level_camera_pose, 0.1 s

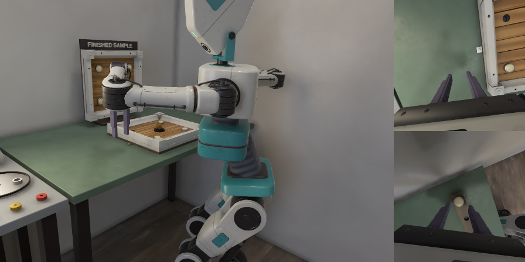R 234 405 1728, -1 100 -1, 35 0 -94, 56. L -297 381 1122, 0 100 1, 65 0 76, 45. Base. Camera 476, 2 30 95, 100 -6 0
R559601682499600499535500406056 L426595531500600501565500576045 B500500500

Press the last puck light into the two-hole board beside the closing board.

R560604683500600500537500407056 L426595530
